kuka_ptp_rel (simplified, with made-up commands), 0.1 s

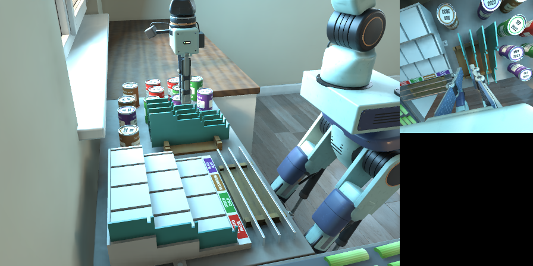R joints -15 25 -28 110 15 49 -19, 477 -56 947, 0 1 -100, -1 -100 -1, 22. Torso joints 341. Base. Camera 635 792 1299, -20 -85 -48, -97 23 0

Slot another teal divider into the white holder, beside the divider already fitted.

PTP_REL {A1 0.27, A2 0.47, A3 0.22, A4 0.18, A5 0.30, A6 -0.62, A7 -0.31}
